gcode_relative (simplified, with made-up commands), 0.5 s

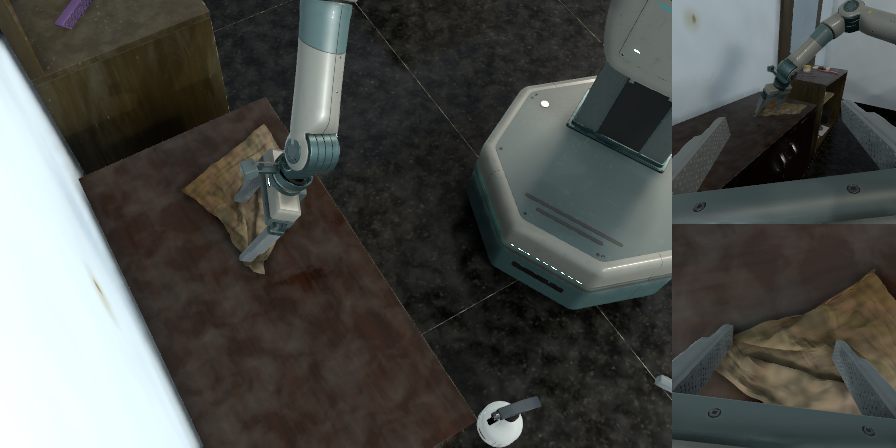R 723 -515 529, 34 -37 -86, -74 -67 0, 114. L 630 176 807, 4 -100 -7, -98 -5 21, 128. Camera 1133 -57 1664, -40 -25 -88, -55 83 1

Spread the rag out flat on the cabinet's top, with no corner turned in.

T1 G91 G1 X6.7 Y5.6 Z1.7 A-0.2 B0.1 C-0.3 S126.2
